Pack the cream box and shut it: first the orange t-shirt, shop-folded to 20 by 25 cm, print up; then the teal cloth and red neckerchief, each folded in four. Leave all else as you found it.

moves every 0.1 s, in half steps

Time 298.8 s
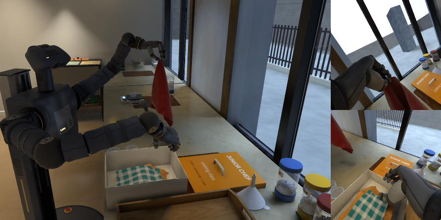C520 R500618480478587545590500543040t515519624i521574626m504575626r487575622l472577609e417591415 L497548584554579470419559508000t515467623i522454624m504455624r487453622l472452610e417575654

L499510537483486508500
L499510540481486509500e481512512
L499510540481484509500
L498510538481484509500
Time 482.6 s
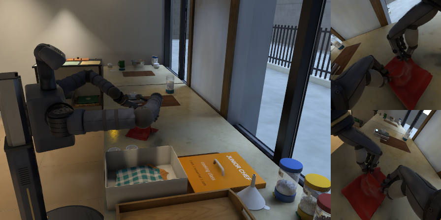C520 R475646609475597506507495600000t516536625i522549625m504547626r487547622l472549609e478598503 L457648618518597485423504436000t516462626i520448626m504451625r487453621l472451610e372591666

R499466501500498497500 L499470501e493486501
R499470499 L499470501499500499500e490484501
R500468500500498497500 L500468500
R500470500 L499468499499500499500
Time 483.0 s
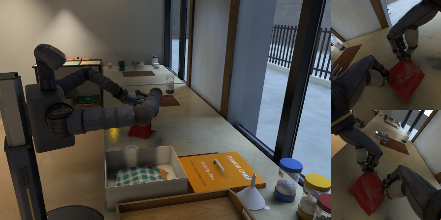C520 R475639609476597506505495600000t516536625i522549625m504547626r487547622l472549609e478594503 L457642618518597484423504436000t516462626i520448626m504451625r487453621l472451610e371588666

R500468500499500496500 L500468500
R500470500 L499470501499502499500
R500472500500498497500 L499472501
R500474500 L499474499
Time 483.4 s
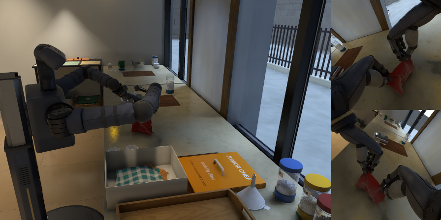C520 R475633609478597506505495600000t516536625i522549625m504547626r487547622l472549609e477591503 L456636618519597483423504437000t516462626i520448626m504451625r487453621l472451610e369585666

R500480500 L499480499499500499500
R500486500499500499500 L500486500
R500492500
hold
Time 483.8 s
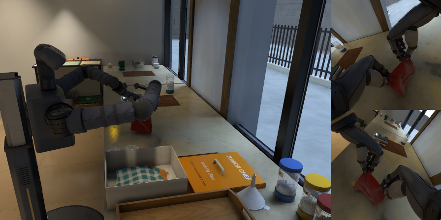C520 R475630609479598505504496600000t516536625i522549625m504547626r487547622l472549609e477589503 L457633618520597483423504437000t516462626i520448626m504451625r487453621l472451610e368584666

hold
hold
hold
hold
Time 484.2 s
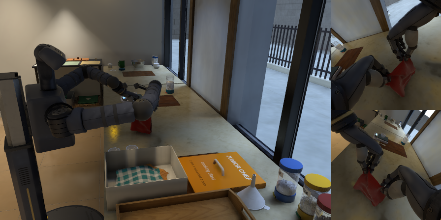C520 R475630609479598505504496600000t516536625i522549625m504547626r487547622l472549609e477589503 L457633618520597483423504437000t516462626i520448626m504451625r487453621l472451610e368584666

hold
hold
hold
hold
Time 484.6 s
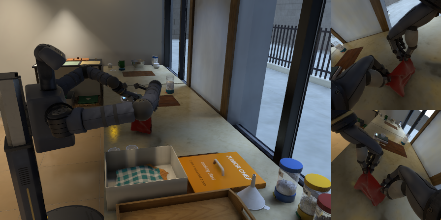C520 R475630609479598505504496600000t516536625i522549625m504547626r487547622l472549609e477589503 L457633618520597483423504437000t516462626i520448626m504451625r487453621l472451610e368584666

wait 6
R500492497 L497492497
R499484496 L497484494
R497474491e499482490 L496474490
R496468487e499480487 L496468487
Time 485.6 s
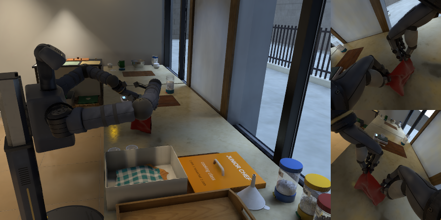C520 R475627608479598505504496600000t516536625i522549625m504547626r487547622l472549609e477587502 L456630617520597483423504437000t516462626i520448626m504451625r487453621l472451610e368582666

R495466483e499480484 L495464483
R493466479e499482482 L493466479
R494466476500498500500 L494466476
R492468474 L491470473500498500500
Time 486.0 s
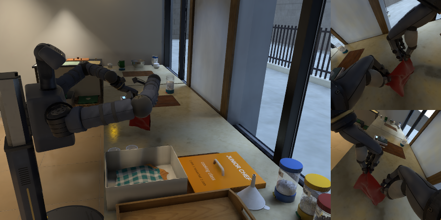C520 R474621604479598505504496600000t516536625i522549625m504547626r487547622l472549609e477583498 L455624613520596483423504437000t516462626i520448626m504451625r487453621l472451610e370578664

R491472470 L489472471
R490474466 L488474467
R490474466500498500500 L488474464
R490476463 L488476462
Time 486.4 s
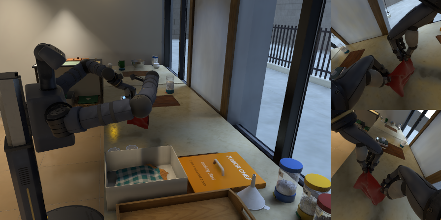C520 R472615598479598505504495600000t516536625i522550625m504547626r487547622l472549609e476581492 L453618607520596483423505436000t516462626i520448626m504451625r487453621l472451610e373574662

R488478462 L488478462500498500500e516468479
R488480462 L487478460e518470478
R488480462500498500500 L487480460
R488480462e494490464 L487482463499498501500
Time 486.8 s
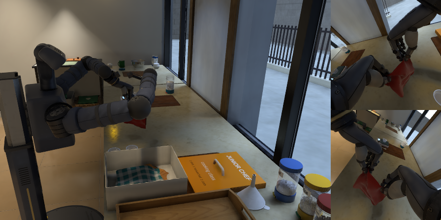C520 R469610589480598505503495600000t516536625i522549625m504547626r487547622l472549609e476580484 L450612598520596483424505435000t516462626i520448626m504451625r487453621l472451610e377569657

R488482464e494490467 L488482462
R490484463499498501500e494494467 L488482462
R488484462 L487484460
R488486462500498500500 L487484460501498501500
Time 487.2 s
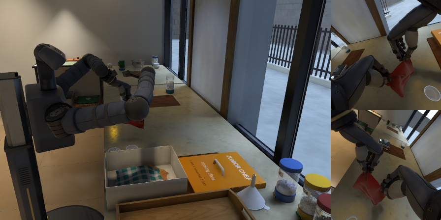C520 R467607582479598505502496600000t516536625i522549625m504547626r487547622l472549609e474578477 L448609590520596483425504434000t516462626i520448626m504451625r487453621l472451610e381564653

R487486460 L487486460
R487486460 L487486460
R488488462500498500500 L487488460
R488490462 L487488460500498500500
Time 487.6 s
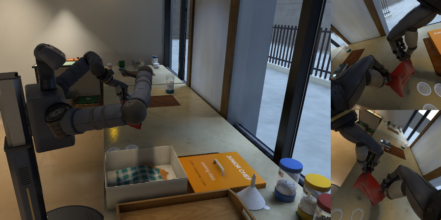C520 R464604572480598505501495600000t516536625i522549625m504547626r487547622l472549609e473579469 L445606581520597484425504434000t516462626i520448626m504451625r487453621l472451610e386560647

R487490460 L487490460
R488490459 L488488459
R488490459499498501500 L485490459
R488490462 L485492459500498500500
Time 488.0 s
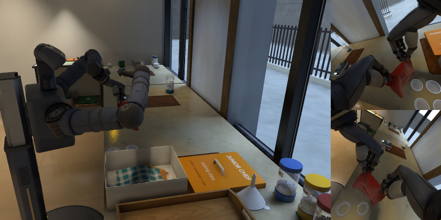C520 R461602563479598504500495600000t516536625i522549625m504547626r487547622l472549609e470580462 L442604572520597484426504433000t516462626i520448626m504451625r487453621l472451610e390555640

R488492464500498500500e485498467 L487492463e512476466
R490494466 L490492466
R492496474 L491494473
R495496483 L493498481
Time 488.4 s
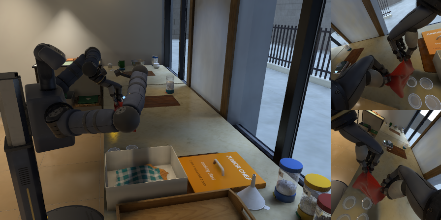C520 R459600556479598505499495600000t516536625i522549625m504547626r487547622l472549609e468580455 L440602565520597484427504432000t516462626i520448626m504451625r487453621l472451610e393551633

R497498491
L499500499
hold
hold
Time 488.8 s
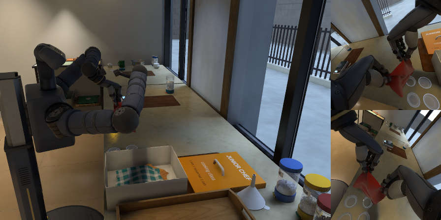C520 R459600555479598504499495600000t516536625i522549625m504547626r487547622l472549609e467580454 L439602563520597484427504432000t516462626i520448626m504451625r487453621l472451610e393551632

hold
hold
hold
hold
